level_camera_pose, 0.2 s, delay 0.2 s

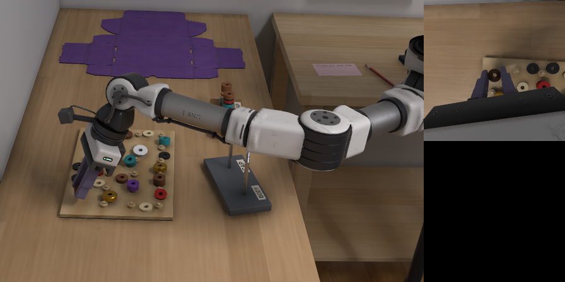R -207 817 1128, -40 91 -12, -30 0 95, 25. Base. Camera 866, 3 52 85, 100 -6 0
R448704532460591488470500595025 B500500500

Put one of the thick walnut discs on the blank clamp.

R448701532460591488470500595018
